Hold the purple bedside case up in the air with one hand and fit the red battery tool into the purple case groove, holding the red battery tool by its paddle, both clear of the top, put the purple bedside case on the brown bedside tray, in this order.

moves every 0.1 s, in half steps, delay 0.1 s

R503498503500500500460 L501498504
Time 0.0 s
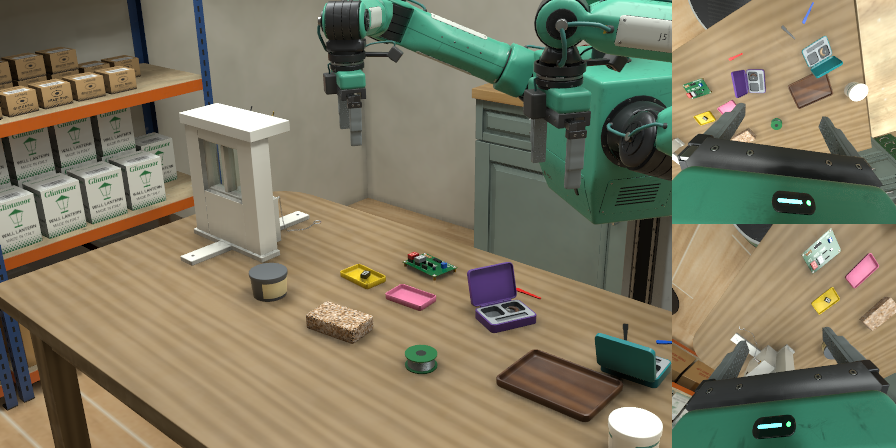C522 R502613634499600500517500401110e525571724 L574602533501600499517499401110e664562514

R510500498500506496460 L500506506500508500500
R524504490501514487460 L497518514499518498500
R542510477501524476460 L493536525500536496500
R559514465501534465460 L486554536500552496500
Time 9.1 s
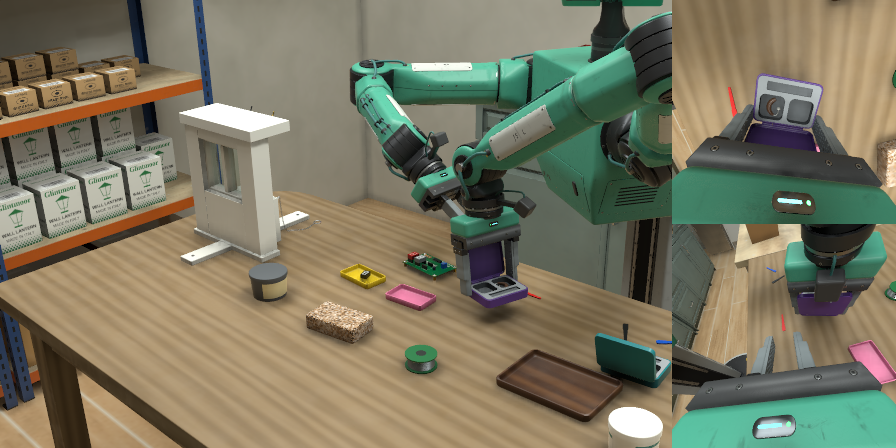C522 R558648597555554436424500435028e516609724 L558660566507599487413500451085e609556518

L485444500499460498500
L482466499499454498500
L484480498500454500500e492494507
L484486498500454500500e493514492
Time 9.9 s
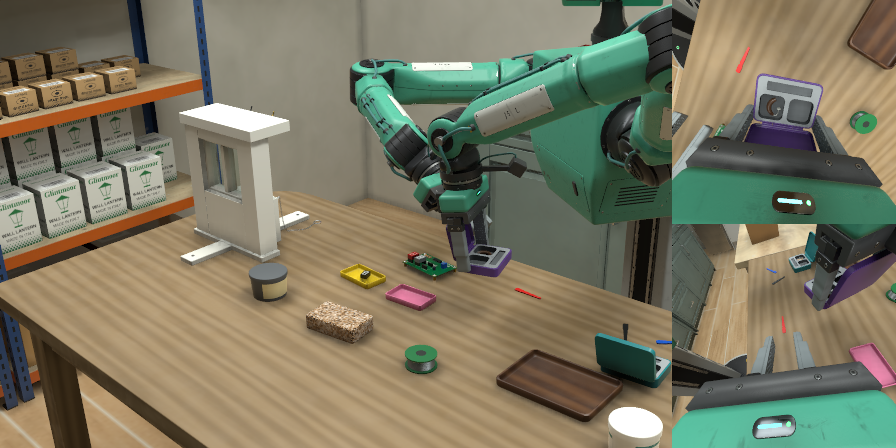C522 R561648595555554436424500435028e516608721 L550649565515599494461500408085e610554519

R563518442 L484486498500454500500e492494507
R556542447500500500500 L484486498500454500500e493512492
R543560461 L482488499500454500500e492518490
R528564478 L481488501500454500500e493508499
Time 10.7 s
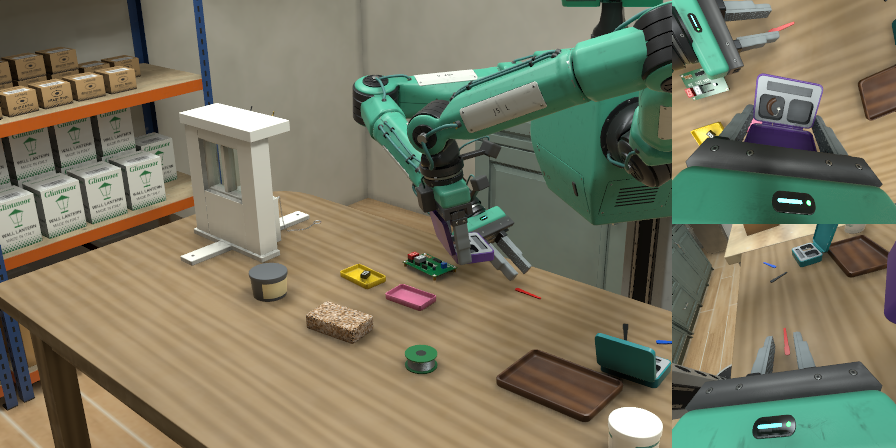C522 R574665581555554436424500435028e517614703 L543645564516599504526500403085e609554520

L494494500500482500500e495510493
R501498502
hold
hold
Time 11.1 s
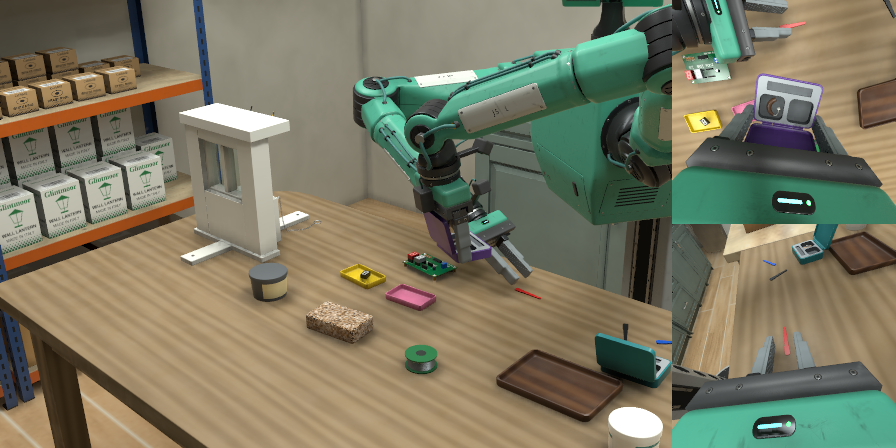C522 R575666581555554436424500435028e517614702 L542644563515599505533500406085e609555519

hold
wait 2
R501502502
R501508504
R501510504
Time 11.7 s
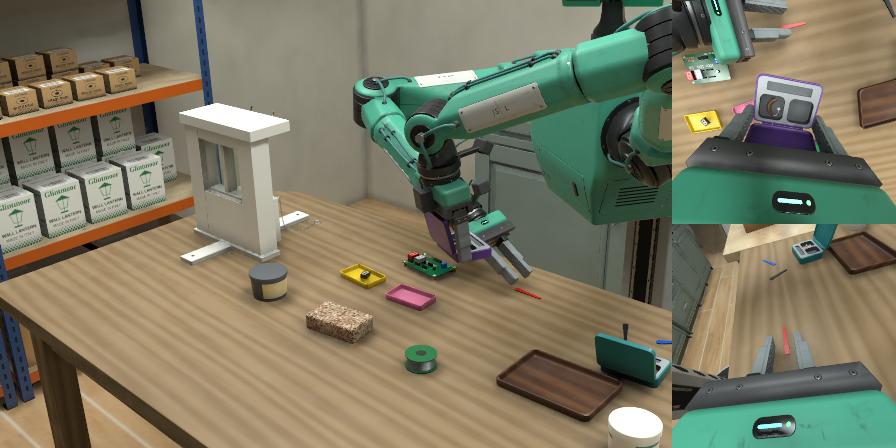C522 R575667581555554436424500435028e517615702 L542644563515599505533500406085e609555519

R501508504
R501508504e500504500
R503510503
R503508503
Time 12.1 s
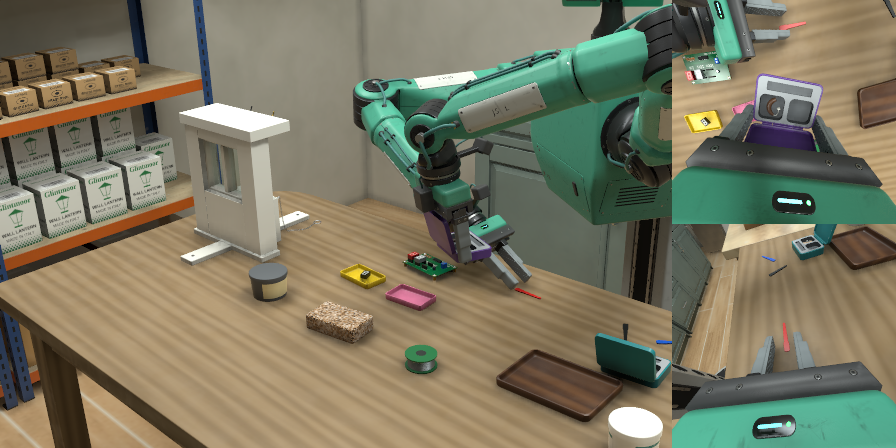C522 R575669582555554436424500435028e517616702 L542644563515599505533500406085e609555519

R501508504
R501508504
R501508502
R503506501
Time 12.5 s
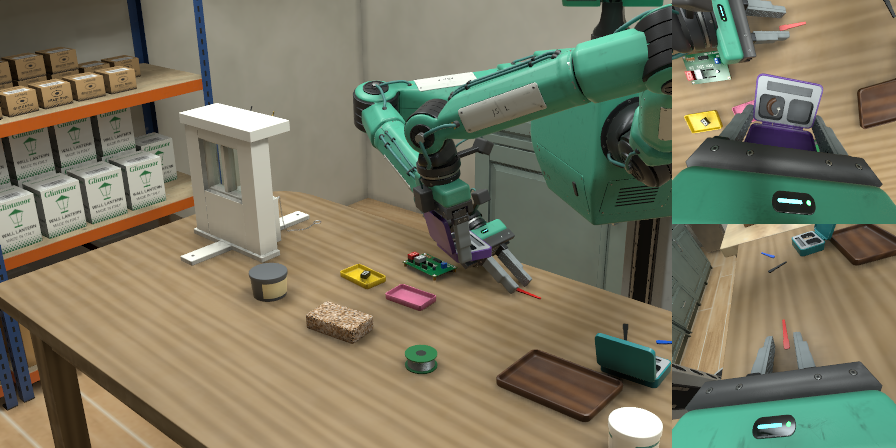C522 R575671582555553436424500435028e517617702 L542644564515599505533500406085e609555519

R503498501
hold
hold
R501498504
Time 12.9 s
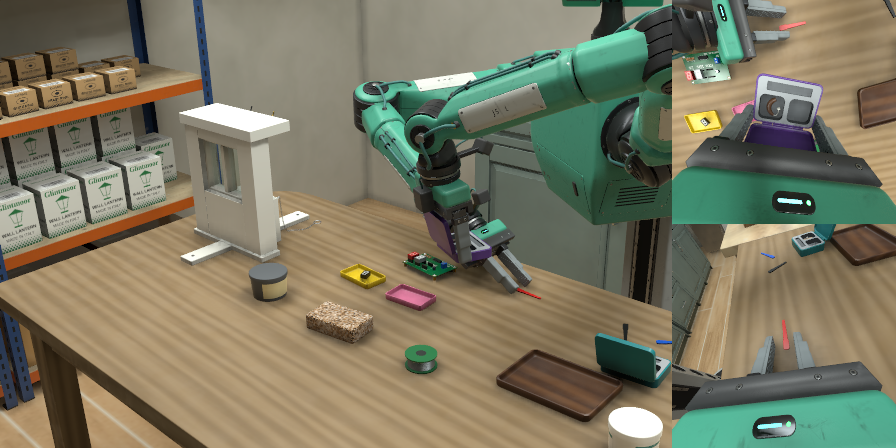C522 R575671582555554436424500435028e517617702 L542645563515599505533500406085e609555519

hold
hold
R503498501500500500479
hold
hold
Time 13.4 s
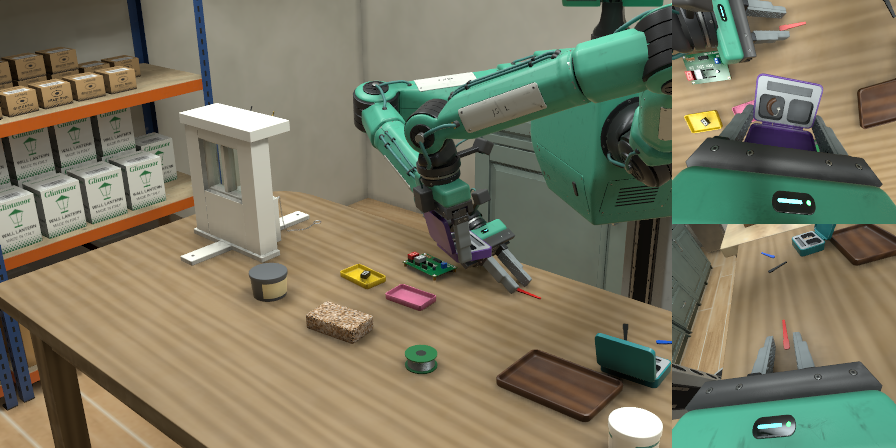C522 R575671582555554436424500435008e517617702 L542644563515599505533500406085e609555519

hold
R501498502500500500497
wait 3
R501478504
R499454503500504500500
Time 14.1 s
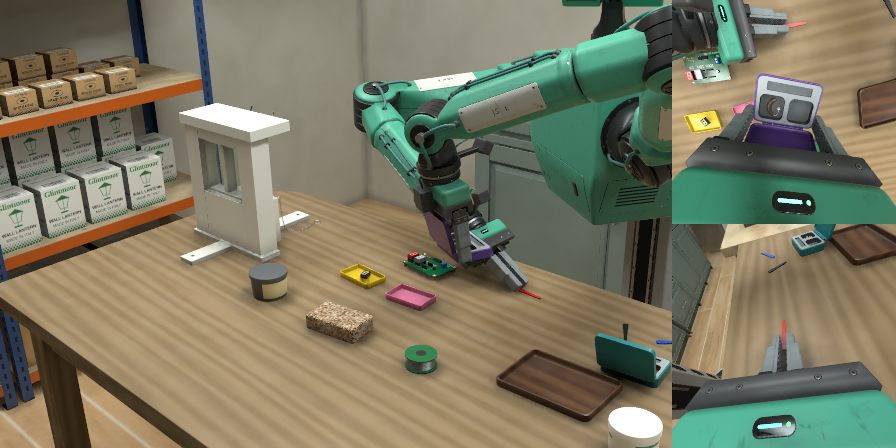C522 R575671582555554436424500435008e517616702 L542644563515599505533500406085e609555519

R492426501501510502500
R485408500501516502500
R474402500503524501500
R462400498503530503500
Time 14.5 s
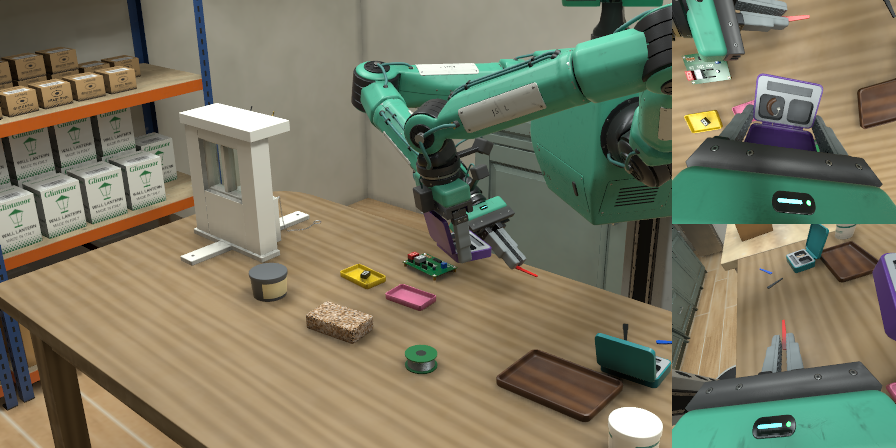C522 R572654581549554432419500442008e518596705 L542644563515599505533500406085e609555519

R454406497503534503500
R449414492503534503500
R446444478503526501500e534422493
R443474465501516502500
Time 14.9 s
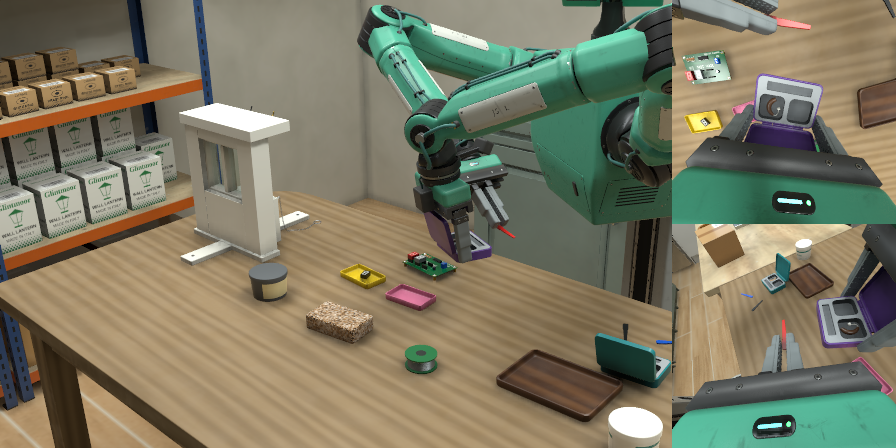C522 R562636580531557424407500463008e526570706 L542644563515599505533500406085e609555519

R448502463500508500500
R462512470
R475512480
R486506486
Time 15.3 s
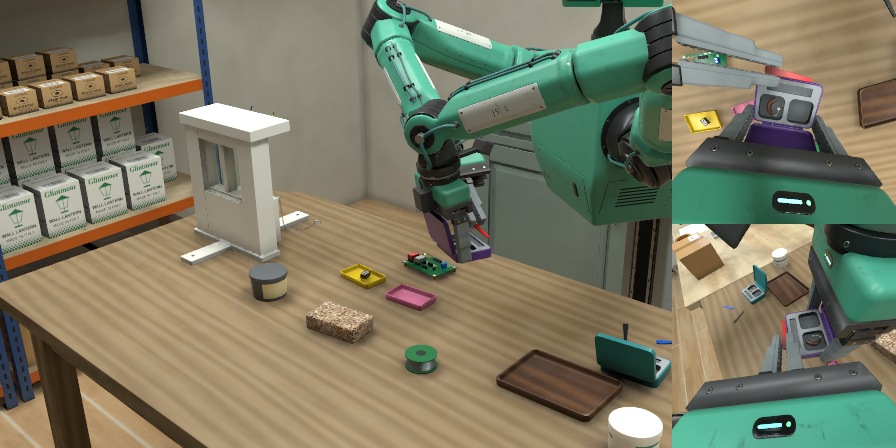C522 R552636572527557423405500467008e525576702 L541645563515599505533500406085e609555519

hold
R500498500
hold
hold
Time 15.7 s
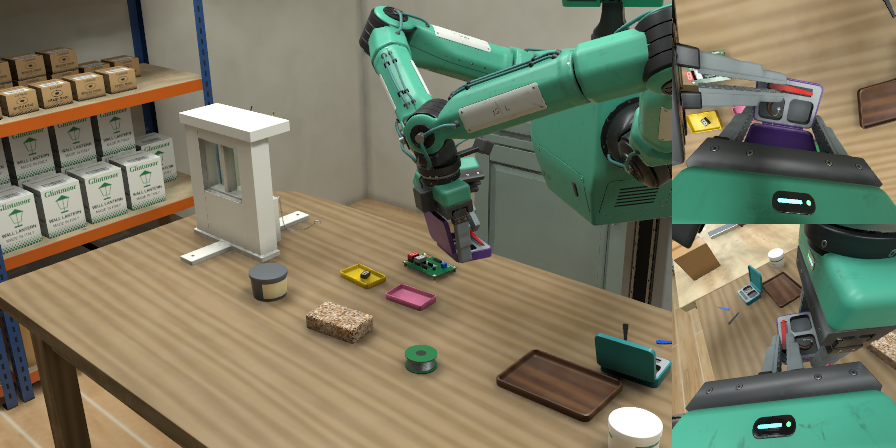C522 R550637570527557423405500467008e524577701 L542644563515599505533500406085e609555519

hold
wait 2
R503500503500496500500
R501502504500492500500
R501504502500492500500
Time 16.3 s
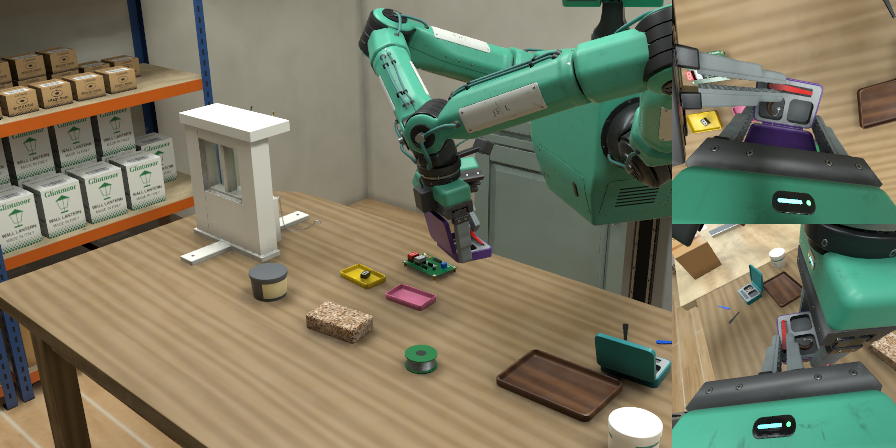C522 R550637571529557423406500465008e523580702 L542644563515599505533500406085e609555519

R501504502
hold
hold
hold
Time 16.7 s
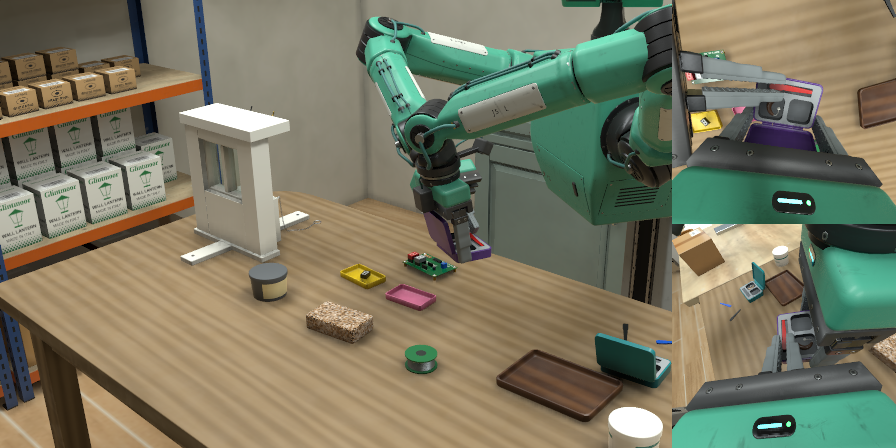C522 R550638570530557424407500463008e522582701 L542644563515599505533500406085e609555519

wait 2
R501496504500502500500
R500496504
hold
R501500502
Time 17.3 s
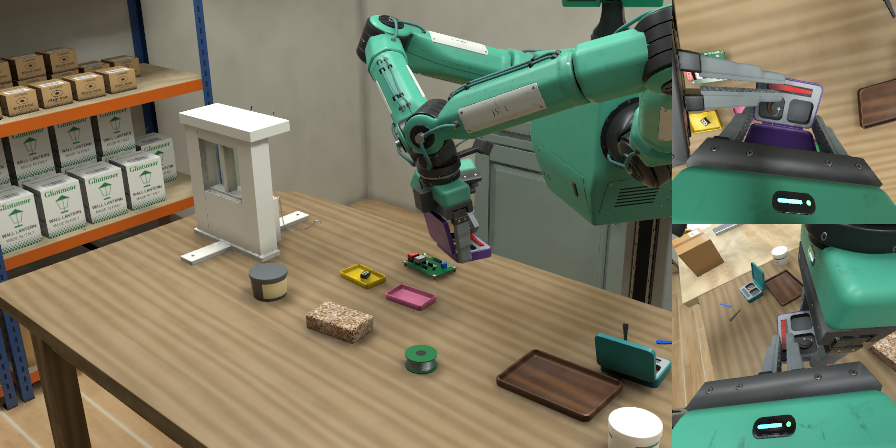C522 R550638571530558424407500464008e522581702 L542644563515599505533500406085e609555519

hold
R503500503
hold
hold
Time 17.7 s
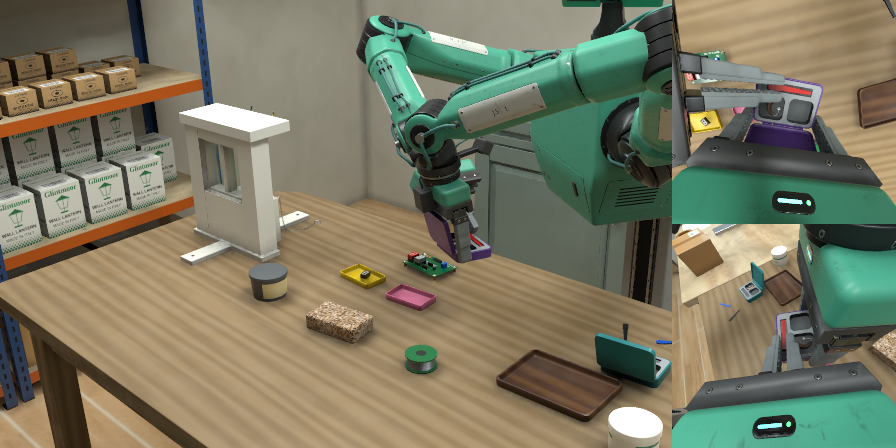C522 R550638571530557424407500464008e522581702 L542645563515599505533500406085e609555519

hold
R501498502500500500508
hold
hold
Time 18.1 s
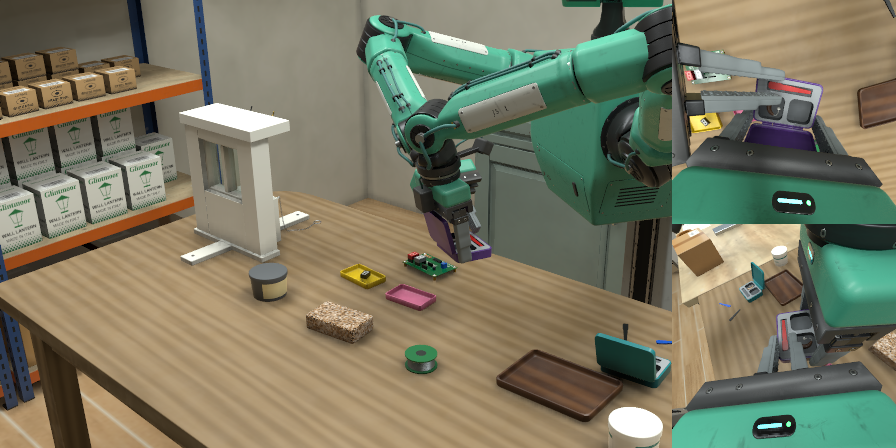C522 R550638571530558424407500464016e522582702 L542644563515599505533500406085e609555519

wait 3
R506486515
R512472530
R525462546
R538462558 L504498500
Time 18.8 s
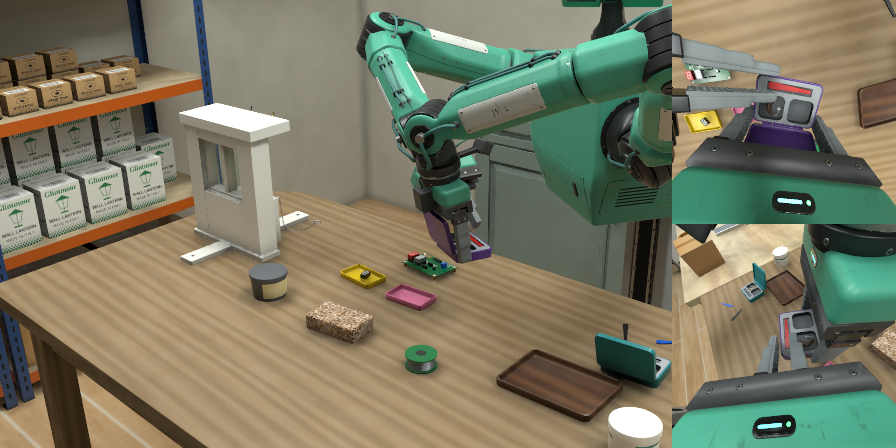C522 R551635574530558424407500464016e523577707 L542644563515599505533500406085e609555519

R541470555 L510498487500496500500
R536480546 L516498470500492500500
R524486533 L524500447500488500500
R512488525 L533502426500484500500
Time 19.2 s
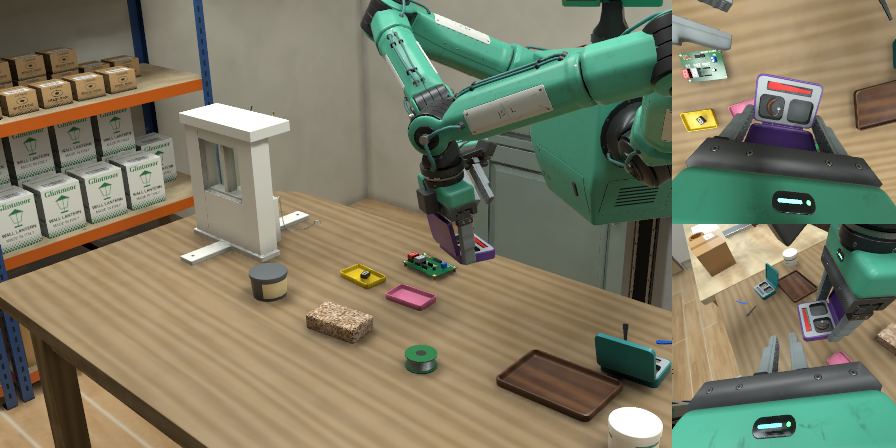C522 R559629585530557424407500464016e527568714 L544645559515599506537500407085e615558515

R505492513 L540502413500482500500
R504496505 L543500408498480501500
L544500405498478501500
L546500404497478499500
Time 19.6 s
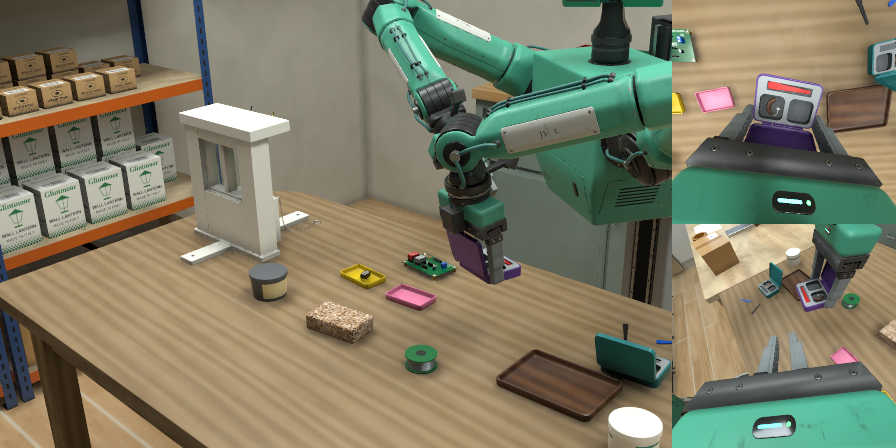C522 R560628587530558424407500464016e527568716 L552645540513599509550501413085e633568506

L545500402499478498500
L543502403499480498500
L546510404497480499500e561556484
L543520409497480499500e551538493
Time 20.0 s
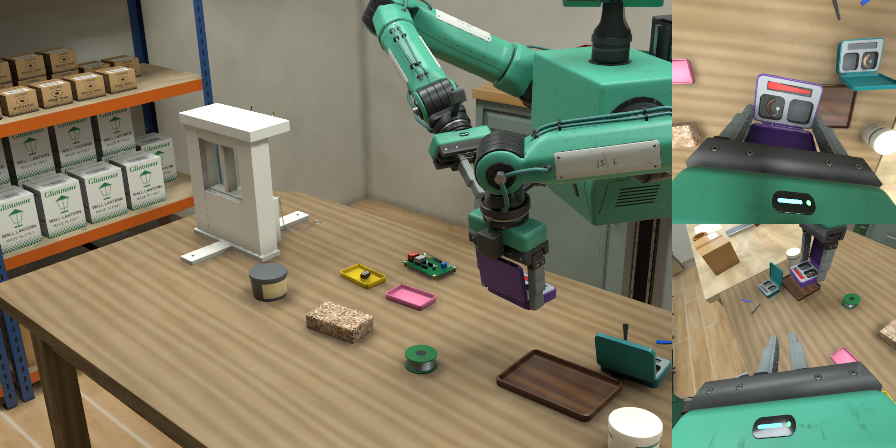C522 R560628587530558424407500464016e527568716 L561647519512599512563502422085e648582501

L538540422498482501500e538524498
L530560436497486499500e519514499
L522566457497492499500
L514560475
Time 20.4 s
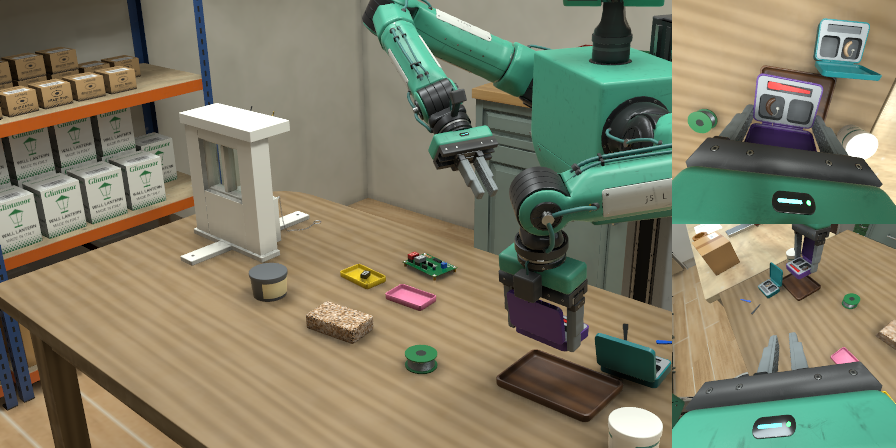C522 R560628587530558424407500464016e527568716 L568657504511599512571501430085e654586501

L507544486
L506528493
L504512499
R501498504
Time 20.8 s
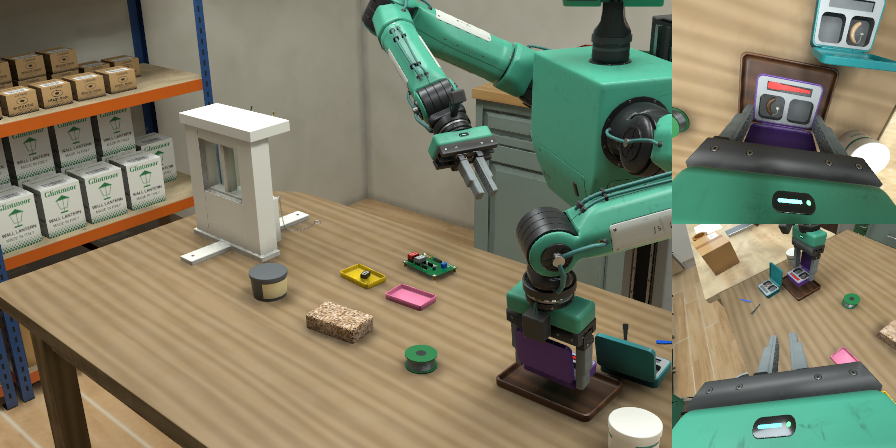C522 R560628587530558424407500464016e527568716 L569666501511599512571501430085e654588500

hold
L503496501500498500500
hold
hold
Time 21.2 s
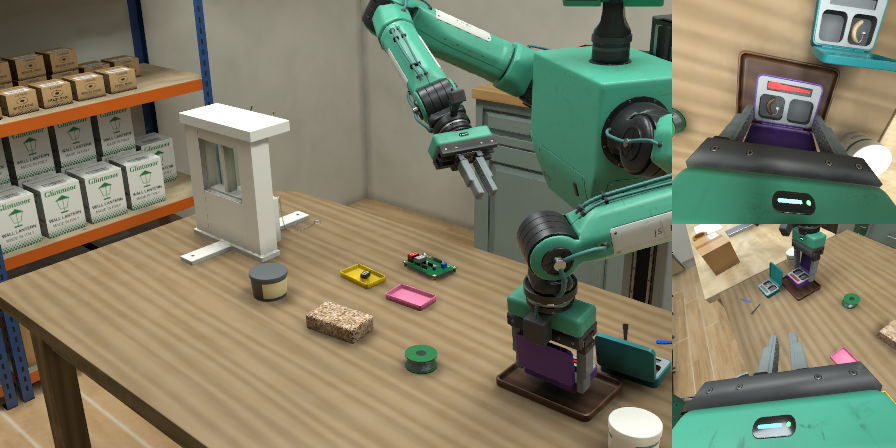C522 R560628587530558424407500464016e527568716 L569667501511599512572501431085e654588500

hold
L501498504
L502502506
L504506505
L504508505498500501500
L504508505
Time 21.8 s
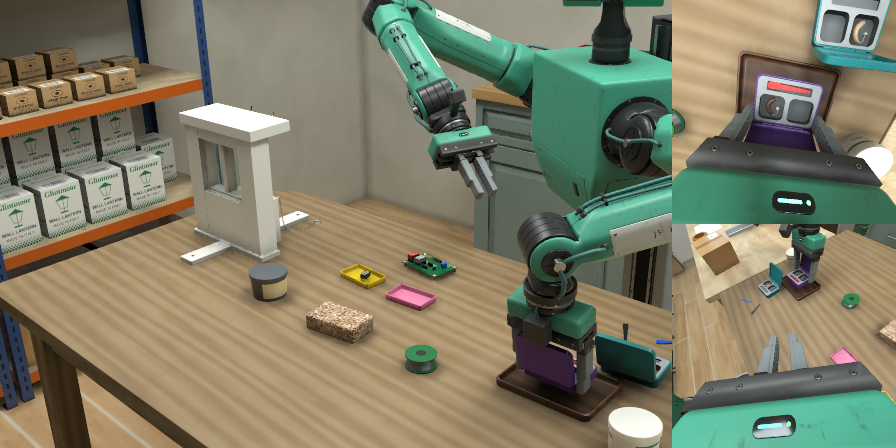C522 R560628587530558424407500464016e527568716 L570668501511599512572501431085e654588500

L504506505
L502506506500498500500
L501508504
L503506503
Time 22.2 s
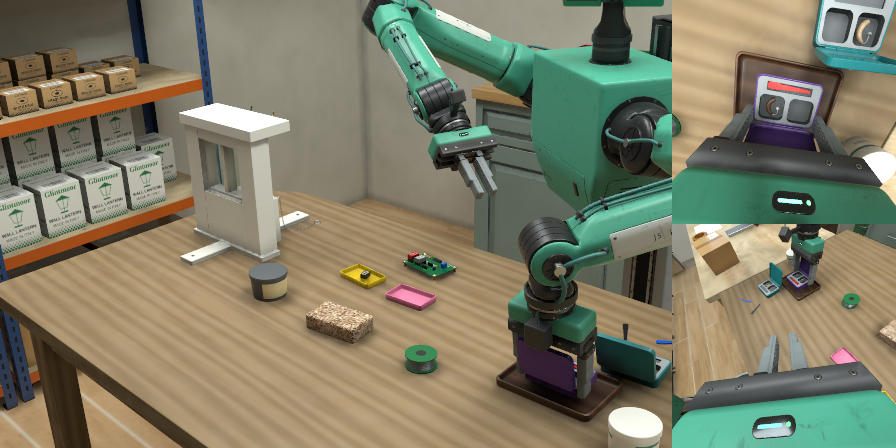C522 R560628587530558424407500464016e527568716 L570670502510599512573500431085e654589500

L503504503
hold
L501500502
L501500502
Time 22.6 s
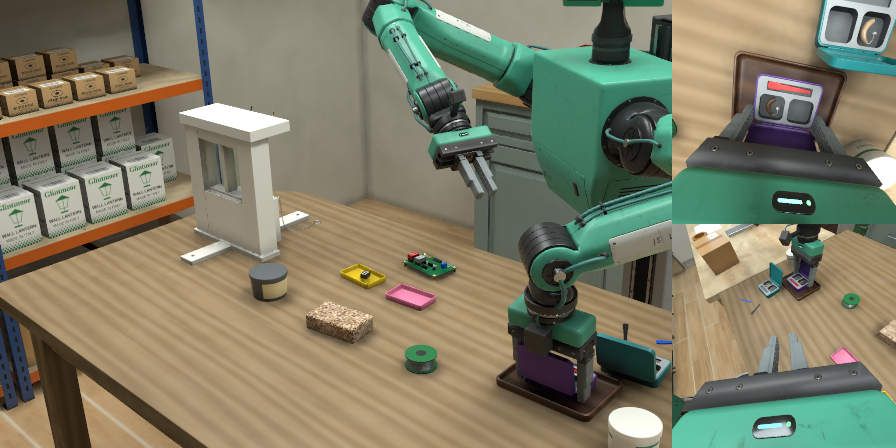C522 R560628587530558424407500464016e527568716 L570671502510599512573500431085e653589500

L503502501
hold
L503500503
L501500504
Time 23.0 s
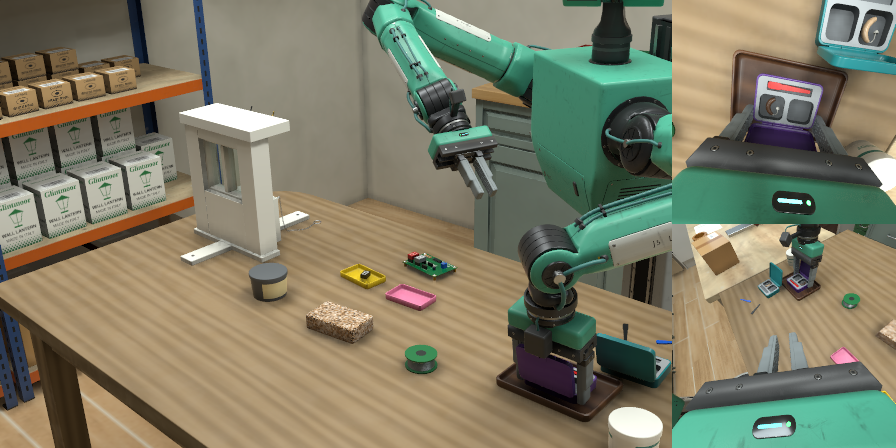C522 R560628587530558424407500464016e527568716 L570672502510599512573500431085e653589500

L501502502
L501502502
L503498501
hold
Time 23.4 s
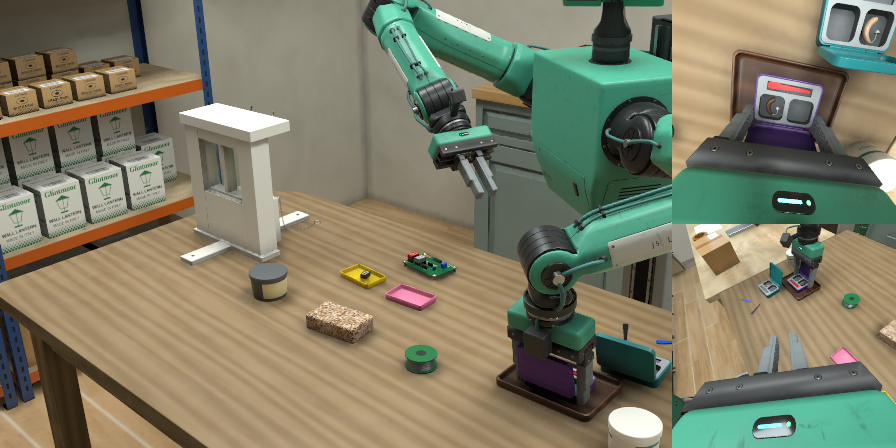C522 R560628587530558424407500464016e527568716 L570672502511599511573500431085e653590500

hold
L501498504
hold
hold
L501498502501500502517
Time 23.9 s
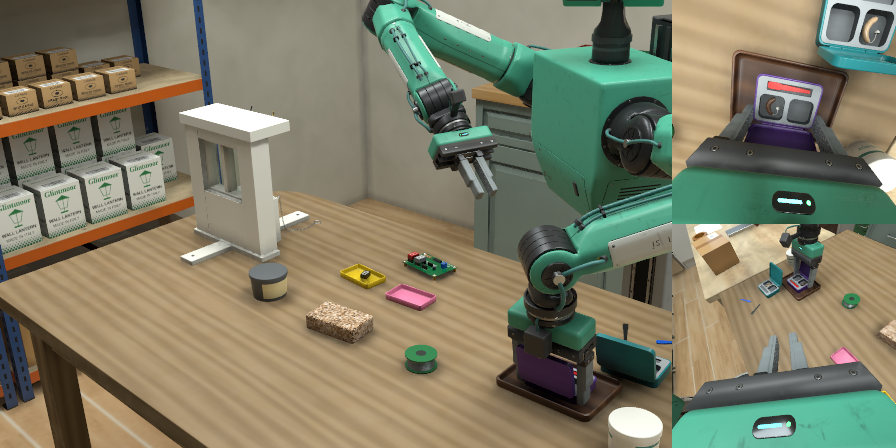C522 R560628587530558424407500464016e527568716 L570672502511599511573500431085e653590500

hold
hold
hold
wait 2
L503480501497500499500
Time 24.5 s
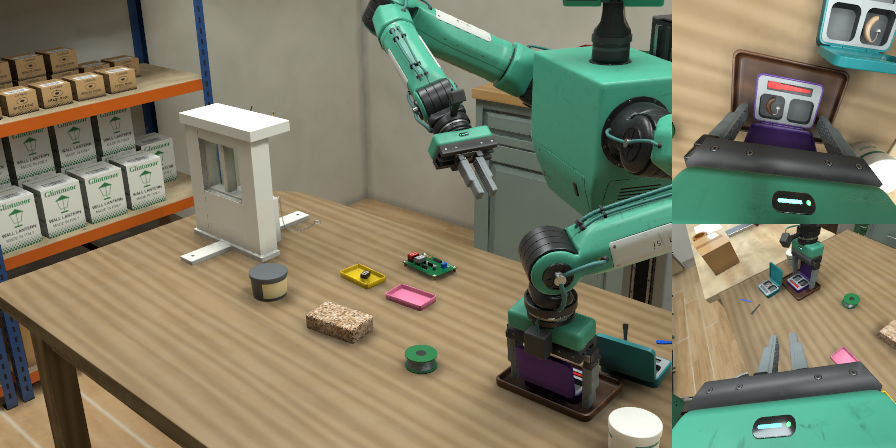C522 R560628587530558424407500464016e527568716 L570672502510599512573501431102e653589500

L503458501
L500430500
L500412500
L500408500
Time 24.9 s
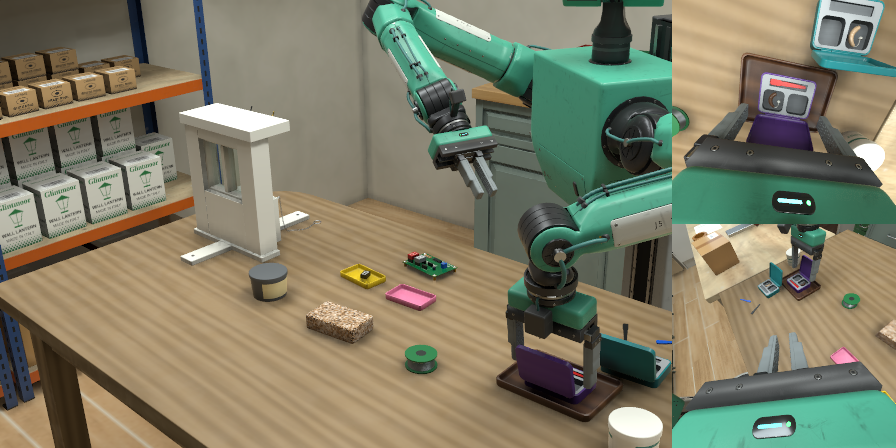C522 R560628587530558424407500464016e527568716 L569659501510599511573500431102e655585501

L501416502
L501430502
L503444501
L503460501
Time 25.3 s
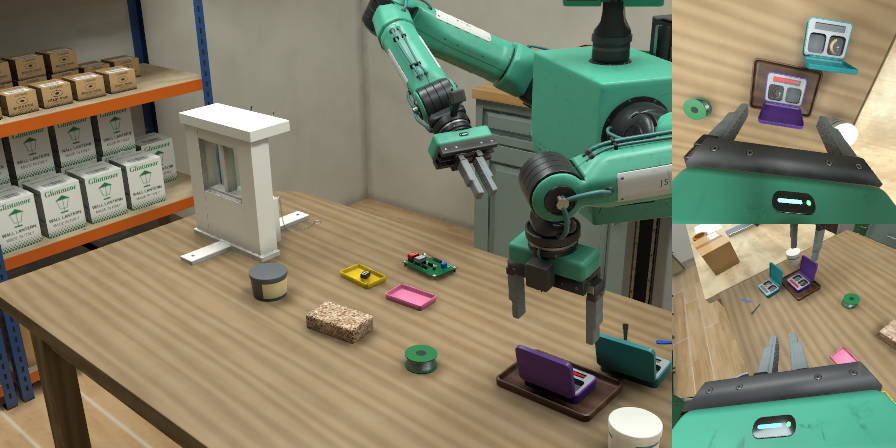C522 R560628587530558424407500464016e527568716 L569645501510599511573500431102e656581503

L501472502
L501486502
hold
hold
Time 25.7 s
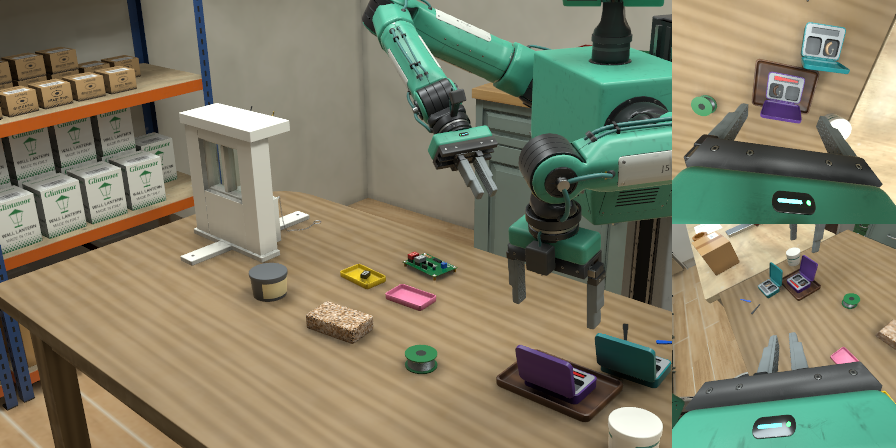C522 R560628587530558424407500464016e527568716 L569641501511599511573500431102e656580503

hold
hold
hold
hold
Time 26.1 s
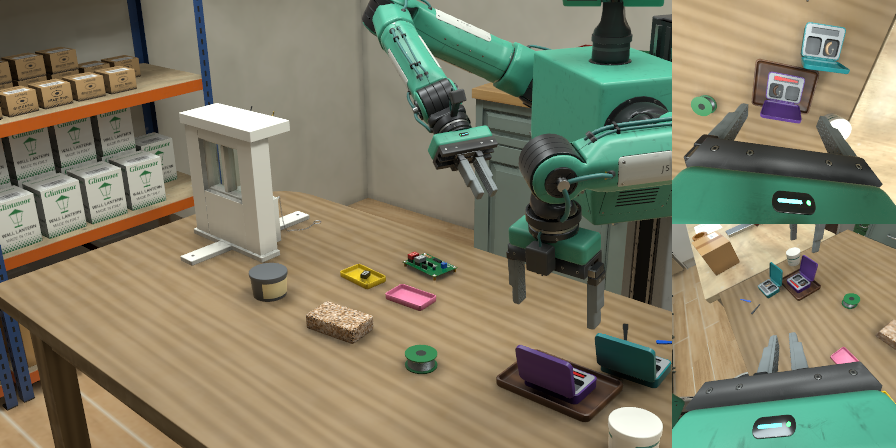C522 R560628587530558424407500464016e527568716 L569641501511599511573500431102e656580503

hold
hold
hold
hold
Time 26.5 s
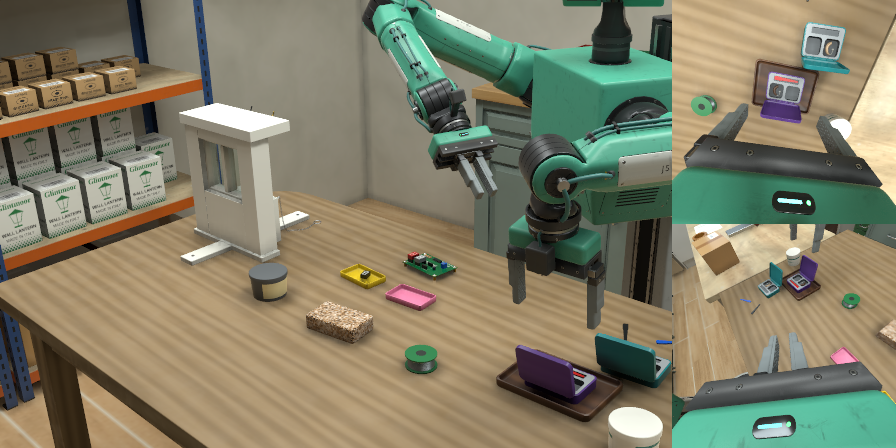C522 R560628587530558424407500464016e527568716 L569641501511599511573500431102e656580503

done
